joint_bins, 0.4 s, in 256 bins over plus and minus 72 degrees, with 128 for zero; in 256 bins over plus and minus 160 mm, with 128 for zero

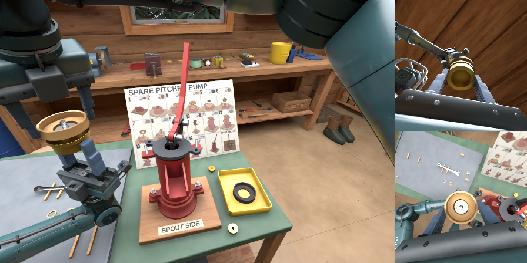R joints 128 -6 -95 75 -66 79 48, 416 152 352, 28 18 -94, 55 -84 0, 71. L joints 51 36 -83 94 58 103 149, 418 155 302, 0 0 100, 48 88 0, 58. Torso joints 412. Base. Head -11 34. Camera 116 -17 508, 81 -16 -57, -20 -98 0

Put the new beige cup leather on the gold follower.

127 128 127 130 127 126 129 149 128 128 128 128 128 128 128 111 128 128 128 128 128 128
